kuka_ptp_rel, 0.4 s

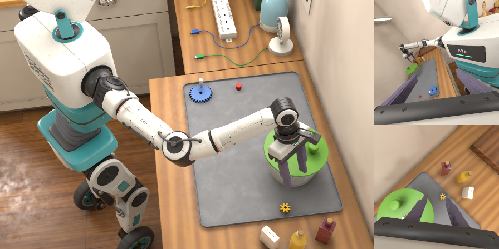R joints 58 89 -34 62 -115 101 55, 320 -773 1073, 3 -27 -96, -100 -4 -2, 60. L joints 86 38 -45 93 -38 91 -64, 349 52 1299, -40 -80 -44, -75 56 -34, 128. Torso joints 391. Base. Camera -345 -1171 2299, 36 49 -79, 76 -65 -6

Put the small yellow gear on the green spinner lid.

R: PTP_REL {A1 -7.08, A2 3.64, A3 -7.91, A4 -1.77, A5 9.03, A6 -7.34, A7 15.52}
L: PTP_REL {A1 0.01, A2 -0.04, A3 -0.03, A4 -0.06, A5 -0.02, A6 0.01, A7 -0.01}
